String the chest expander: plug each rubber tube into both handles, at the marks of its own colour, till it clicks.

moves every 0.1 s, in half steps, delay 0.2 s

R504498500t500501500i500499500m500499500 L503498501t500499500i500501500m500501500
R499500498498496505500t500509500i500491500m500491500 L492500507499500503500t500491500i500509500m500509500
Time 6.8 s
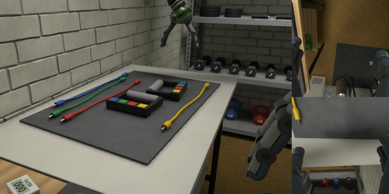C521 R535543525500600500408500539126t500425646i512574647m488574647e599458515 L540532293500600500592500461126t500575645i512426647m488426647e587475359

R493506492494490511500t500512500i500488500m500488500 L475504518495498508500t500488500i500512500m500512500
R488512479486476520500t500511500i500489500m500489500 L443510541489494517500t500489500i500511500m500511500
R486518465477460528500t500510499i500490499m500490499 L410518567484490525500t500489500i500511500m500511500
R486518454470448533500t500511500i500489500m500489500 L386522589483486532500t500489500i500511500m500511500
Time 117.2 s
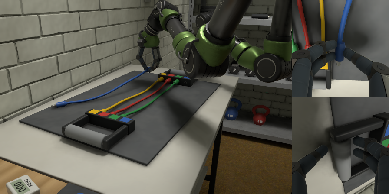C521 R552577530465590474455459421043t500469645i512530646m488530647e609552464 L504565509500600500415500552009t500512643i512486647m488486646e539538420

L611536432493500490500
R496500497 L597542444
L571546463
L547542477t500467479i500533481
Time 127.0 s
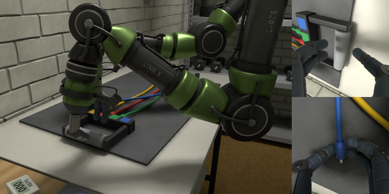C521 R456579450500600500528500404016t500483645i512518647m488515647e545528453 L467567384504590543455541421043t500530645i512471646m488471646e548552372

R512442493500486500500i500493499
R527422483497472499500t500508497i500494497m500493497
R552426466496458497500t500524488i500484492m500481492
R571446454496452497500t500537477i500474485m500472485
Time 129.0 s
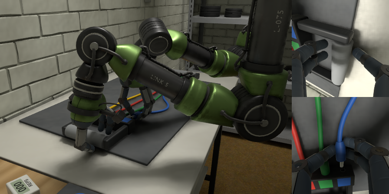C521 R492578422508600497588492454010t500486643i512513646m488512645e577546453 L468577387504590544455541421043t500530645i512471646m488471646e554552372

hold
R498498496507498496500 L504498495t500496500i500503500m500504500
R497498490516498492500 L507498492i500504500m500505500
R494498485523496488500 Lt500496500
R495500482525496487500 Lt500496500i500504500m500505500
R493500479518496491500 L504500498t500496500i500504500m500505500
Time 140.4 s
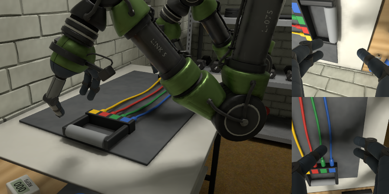C521 R513548439503600496590496456046t500468645i512531647m488531647e586549459 L460548376482591537445522420059t500539645i512462647m488462646e543552371

hold
hold
hold
hold
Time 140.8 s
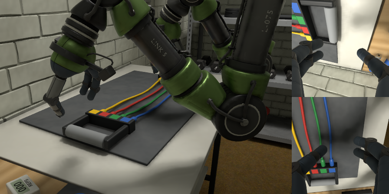C521 R513548439503600496590496456046t500468645i512531647m488531647e586549459 L460548376482591537445522420059t500539645i512462647m488462646e543552371

hold
hold
hold
hold
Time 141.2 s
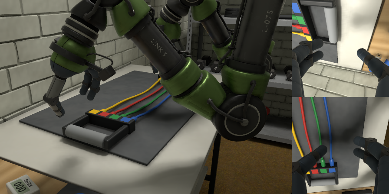C521 R513548439503600496590496456046t500468645i512531647m488531647e586549459 L460548376482591537445522420059t500539645i512462647m488462646e543552371

done
